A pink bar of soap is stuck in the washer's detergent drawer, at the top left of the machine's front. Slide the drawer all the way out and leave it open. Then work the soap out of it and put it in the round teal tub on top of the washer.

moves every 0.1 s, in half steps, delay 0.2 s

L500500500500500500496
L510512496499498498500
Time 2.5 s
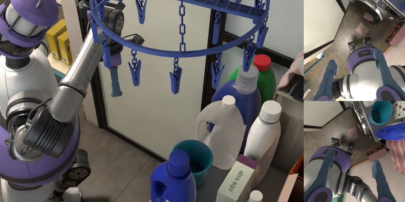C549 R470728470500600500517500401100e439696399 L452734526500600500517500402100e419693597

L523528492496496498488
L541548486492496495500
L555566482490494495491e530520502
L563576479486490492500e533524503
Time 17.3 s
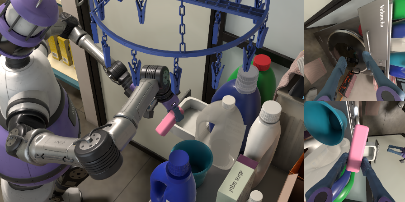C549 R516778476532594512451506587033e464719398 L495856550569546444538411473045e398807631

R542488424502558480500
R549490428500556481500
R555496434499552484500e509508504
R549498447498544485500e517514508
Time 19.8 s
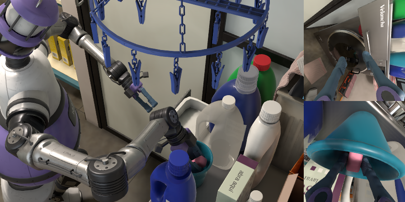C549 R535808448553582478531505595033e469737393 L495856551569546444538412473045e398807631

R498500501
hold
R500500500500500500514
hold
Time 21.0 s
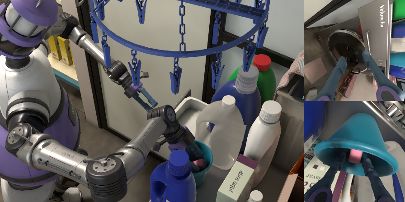C549 R532803448553582478531505595047e468736392 L495856551569546444538411473045e398807631

R451428531498500501512e487458509
R448438538e492462514
R450450537500500500503e495466518
R460464530
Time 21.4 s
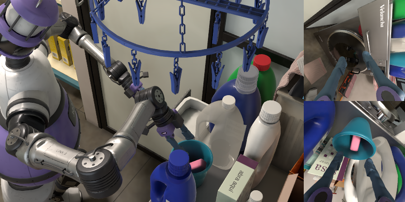C549 R523787454553582478530505595059e465728392 L495855551569546444538411473045e398807631

R472476523
R486488511
hold
R500500500
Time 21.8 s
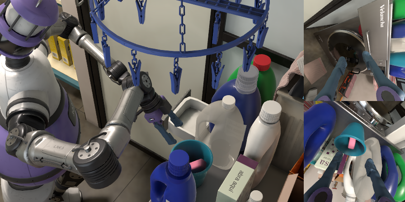C549 R515779460554582479530505595062e464722395 L495856551569546444538411473045e398807631

hold
hold
hold
hold
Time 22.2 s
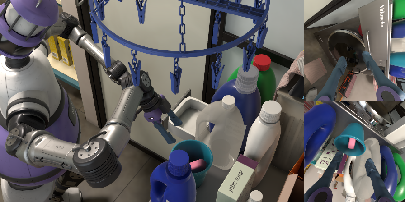C549 R515779460553582479530505595062e464722395 L495856551569546444538411473045e398807631

hold
hold
hold
hold
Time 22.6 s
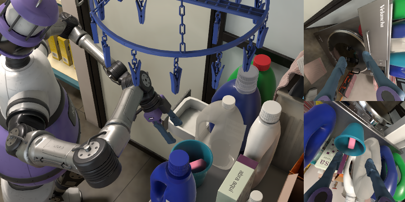C549 R515779460553582479530505595062e464722395 L495856551569546444538411473045e398807631

done
